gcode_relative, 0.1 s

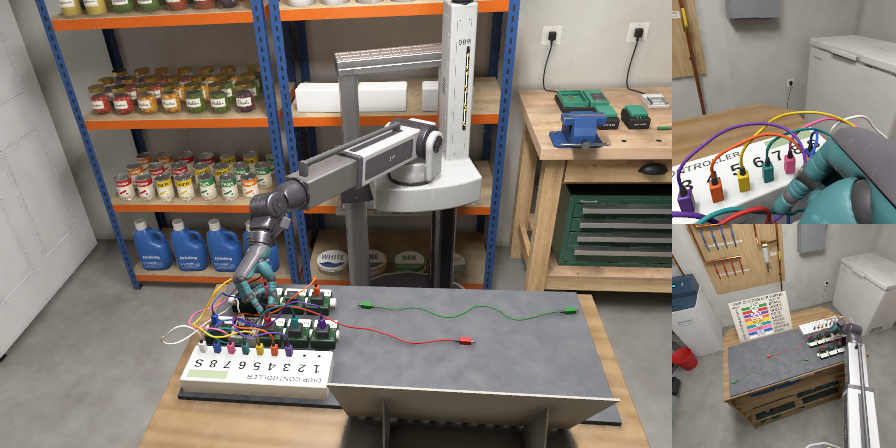R 708 -467 112, 50 31 -81, 53 -85 1, 0, tips 16 34 120, 16 63 122, 6 36 86, -9 32 78, -18 32 70. Base. Camera 1678 -334 925, -84 4 -54, 9 99 -7

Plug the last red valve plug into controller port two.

G91 G1 X0.8 Y17.2 Z11.6 A0.0 B-0.1 C0.9 S1.8
M100 (thumb) 0.5 6.6 -1.3
M100 (index) 0.3 -5.1 -0.3
